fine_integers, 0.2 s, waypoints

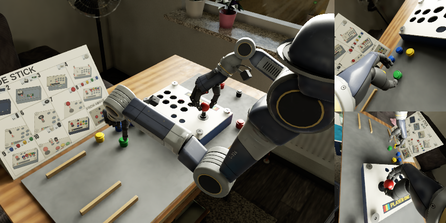R 403 -49 115, 0 0 -100, 61 79 0, 26, tips 15 27 124, 24 67 125, 6 68 125, -10 43 56, -22 42 51. L 544 215 76, 1 0 -100, -88 47 -1, 45, tips 15 -17 124, 24 -77 125, 7 -77 125, -10 -40 66, -22 -39 59. Base. Camera -35 630 715, 53 -58 -62, -73 -68 2
40298,-4915,11537,-10131,-29711,14,2612,1503,2650,12423,2357,6736,12508,603,6787,12476,-1007,4303,5599,-2179,4168,5118,54416,21471,7598,-16097,26910,-63,4519,1518,-1668,12433,2409,-7719,12541,660,-7655,12499,-982,-4019,6601,-2153,-3930,5936,0,0,0

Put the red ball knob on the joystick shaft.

40291,-4864,11483,-10298,-29704,-23,1105,1704,4549,11873,2257,5886,12308,595,5991,12241,-1020,4332,5579,-2110,4081,5187,54376,21456,7566,-16101,26911,-68,4510,1525,-1657,12434,2406,-7726,12538,657,-7662,12496,-987,-4012,6567,-2125,-3923,5879,-10,-22,-10
